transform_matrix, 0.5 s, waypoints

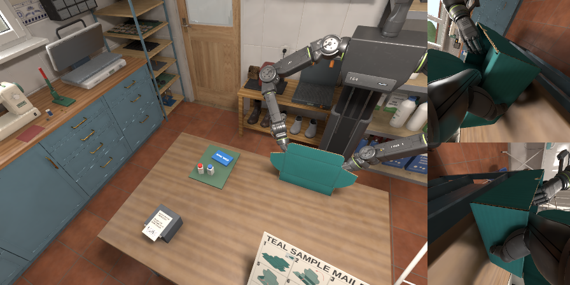R 489 -219 876, 69 -4 -72, -7 99 -13, 4, tips 13 31 104, 17 48 105, 4 47 104, -10 46 102, -23 45 92. L 468 19 879, 38 6 -93, -14 99 0, 6, tips 12 -31 103, 18 -48 104, 3 -50 104, -10 -54 102, -23 -51 92. Base. Camera 1258 -70 1832, -55 -43 -71, -53 84 -9
right matrix: -0.718 -0.072 0.692 0.489 -0.141 0.989 -0.044 -0.219 -0.681 -0.130 -0.721 0.876; gripper: 0.004; thumb: 0.013 0.031 0.104; index: 0.017 0.048 0.105; middle: 0.004 0.047 0.104; ring: -0.010 0.046 0.102; little: -0.023 0.045 0.092
left matrix: -0.916 -0.139 0.375 0.468 -0.128 0.990 0.056 0.019 -0.380 0.003 -0.925 0.879; gripper: 0.006; thumb: 0.012 -0.031 0.103; index: 0.018 -0.048 0.104; middle: 0.003 -0.050 0.104; ring: -0.010 -0.054 0.102; little: -0.023 -0.051 0.092
base: 0.000 0.000 0.000

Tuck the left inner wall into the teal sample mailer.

right matrix: -0.704 -0.076 0.707 0.486 -0.145 0.989 -0.038 -0.217 -0.696 -0.130 -0.707 0.866; gripper: 0.000; thumb: 0.016 0.058 0.091; index: 0.016 0.035 0.099; middle: 0.004 0.042 0.102; ring: -0.010 0.043 0.100; little: -0.023 0.046 0.091
left matrix: -0.731 -0.134 0.669 0.475 -0.096 0.991 0.094 0.019 -0.675 0.005 -0.738 0.868; gripper: 0.000; thumb: 0.011 -0.037 0.101; index: 0.017 -0.043 0.102
